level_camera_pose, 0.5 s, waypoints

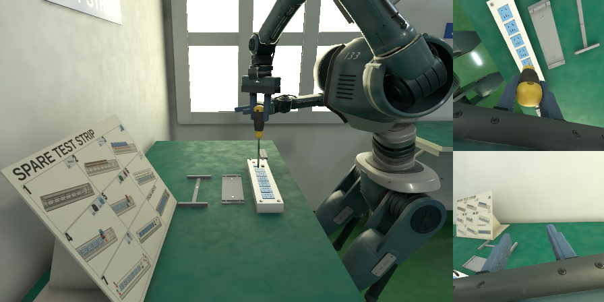R 60 198 1182, -90 6 -44, -44 2 90, 58. L 102 169 905, 0 100 1, -82 -1 58, 32. Base. Camera 402, 0 30 96, 100 0 0
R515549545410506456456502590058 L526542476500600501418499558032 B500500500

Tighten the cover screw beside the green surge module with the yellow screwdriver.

L525542476500600501416499555000 B500497495
